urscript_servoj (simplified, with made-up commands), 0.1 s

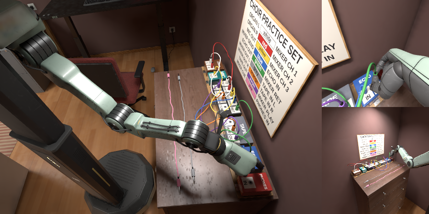R joints 98 45 68 13 -66 33, 58 -816 109, 49 -28 -82, -49 -87 0, 0, tips 22 43 129, 25 70 131, 8 54 74, -13 52 67. Torso joints 682. Base. Camera -319 -712 797, 57 32 -76, 36 -92 -12
servoj([1.7098, 0.7872, 1.1932, 0.2235, -1.1554, 0.5760])
rq_move(254)
set_thumb([0.022, 0.043, 0.129])
set_index([0.025, 0.070, 0.131])
set_middle([0.008, 0.054, 0.074])
set_ring([-0.013, 0.052, 0.067])
set_torso([0.682])
set_base([0.000, 0.000, 0.0000])

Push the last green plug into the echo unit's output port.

servoj([1.7139, 0.7795, 1.1842, 0.2391, -1.1423, 0.5713])
rq_move(255)
set_thumb([0.024, 0.052, 0.124])
set_index([0.026, 0.060, 0.126])
set_middle([0.008, 0.054, 0.075])
set_ring([-0.013, 0.052, 0.066])
set_base([0.000, 0.000, 0.0002])
